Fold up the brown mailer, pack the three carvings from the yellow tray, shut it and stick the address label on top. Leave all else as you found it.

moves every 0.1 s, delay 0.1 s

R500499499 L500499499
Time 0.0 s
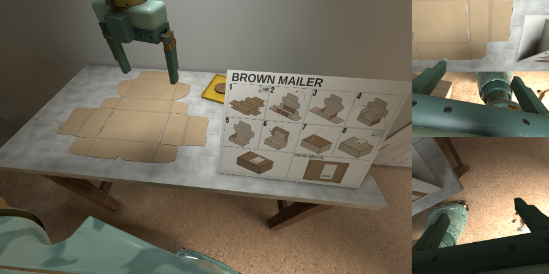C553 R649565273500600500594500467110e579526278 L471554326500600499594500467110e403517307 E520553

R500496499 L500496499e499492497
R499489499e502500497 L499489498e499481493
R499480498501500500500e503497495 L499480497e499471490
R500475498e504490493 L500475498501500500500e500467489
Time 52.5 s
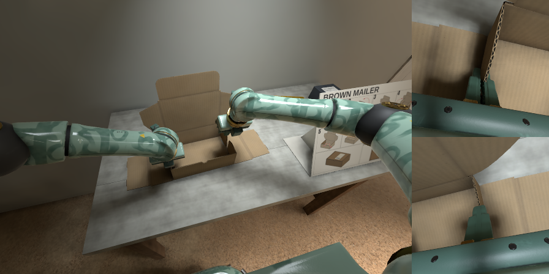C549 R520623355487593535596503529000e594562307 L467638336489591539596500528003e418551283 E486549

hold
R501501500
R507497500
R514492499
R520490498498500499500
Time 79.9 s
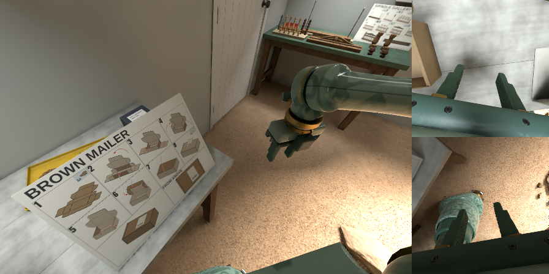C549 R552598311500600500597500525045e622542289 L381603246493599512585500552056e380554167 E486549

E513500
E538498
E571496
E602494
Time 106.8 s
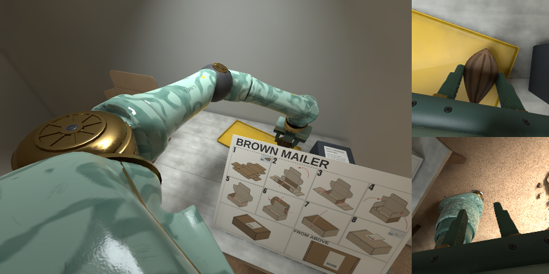C545 R598600205500600500555500416045e599543132 L583624362516595525585500447054e504549344 E557545

L445492519
L443495520499499501500
L443495520500499501500
L442495519500498501500
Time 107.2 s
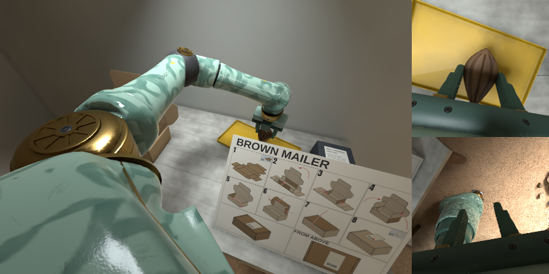C545 R598600205500600500555500416045e600543132 L561619370516595525585499448054e483544352 E557545

L441495516
L441494512
L440494504500498501500
L441494494500497501500
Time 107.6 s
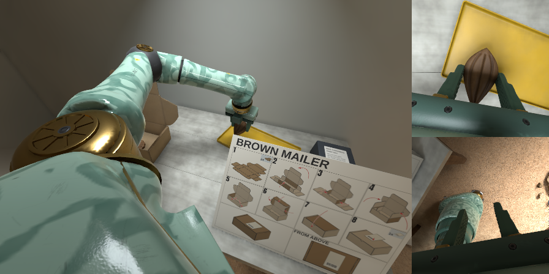C545 R598600205500600500555500416045e599543132 L536616377515595525586500449054e458543353 E557545

L444493482
L446493473499498500500
L448493469499497500500
L449494468500496501500e451504469
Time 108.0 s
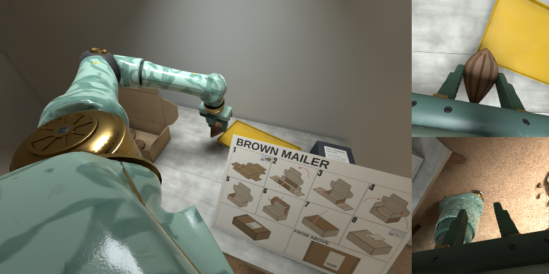C545 R598600205500600500555500416045e599543132 L512613370515595526588500452054e433544345 E557545

L446496475500497501500e450507464
L443498485499497501500e450508456
L441500498499497501500e456507453
L441501509499497501500e464505454
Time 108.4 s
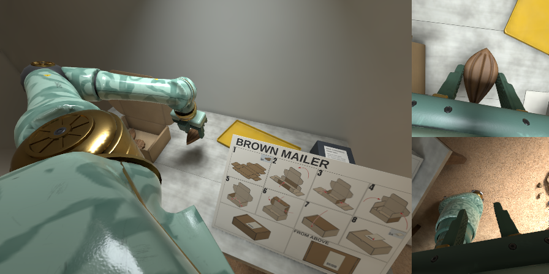C545 R598600205500600500555500416045e599543132 L489611360514595527590500456054e411546329 E557545

L442503516e470504456
L442503520500498501500e478506461
L443503520500497501500e484506467
L445503520500497501500e488504473
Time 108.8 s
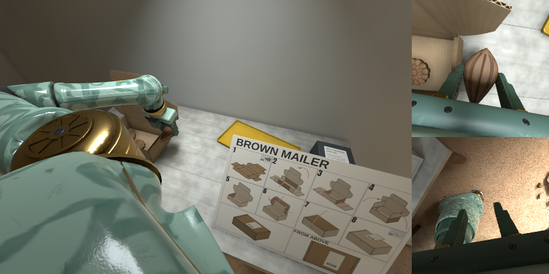C545 R598600205500600500555500416045e599543132 L464612366512596526591499459054e398549310 E557545

L453502518e492504480
L463502513501498500500
L479501507
hold
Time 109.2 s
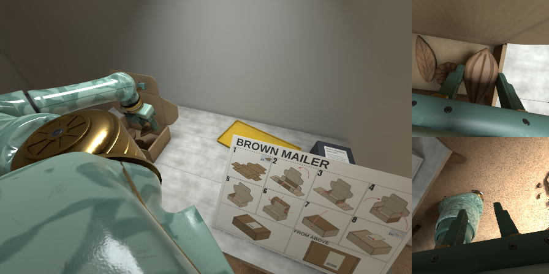C545 R598600205500600500555500416045e600543132 L443614374512596527592499462054e394551301 E557545

hold
hold
hold
hold
L500512502
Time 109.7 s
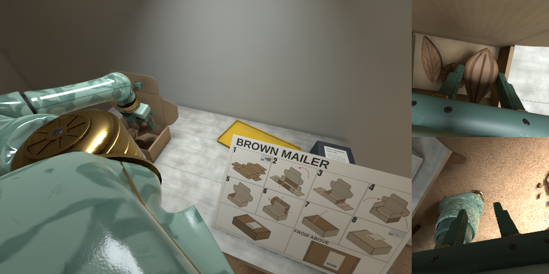C545 R598600205500600500555500416045e600543132 L442614374511595528593500462054e394551300 E557545

L501525503e503510505
L502531504e505515507
L501532503500500500500e504514506
L500529502e504510506
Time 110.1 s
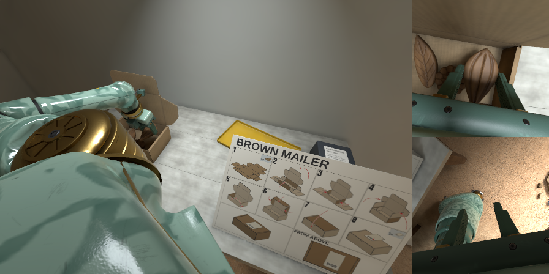C545 R598600205500600500555500416045e600543132 L442623376511596527593500462054e395554302 E557545

Re500502501 L500525501e504509505
L500522500e504509504
L500519499e503507503
L500514499e503508502
